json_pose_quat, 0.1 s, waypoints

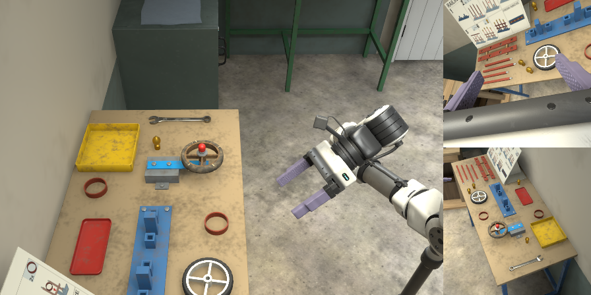R 598 -31 321, 78 28 -55, 12 -94 -31, 110. Base. Camera 745 548 1013, -1 -72 -69, -100 2 0
{"arm": {"position": [0.598, -0.031, 0.321], "rotation": [0.168, -0.881, 0.019, -0.441], "gripper": 0.110}, "base": [0.000, 0.000, 0.000]}

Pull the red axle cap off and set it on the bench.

{"arm": {"position": [0.599, -0.032, 0.321], "rotation": [0.169, -0.881, 0.019, -0.441]}, "base": [0.012, -0.064, 0.001]}
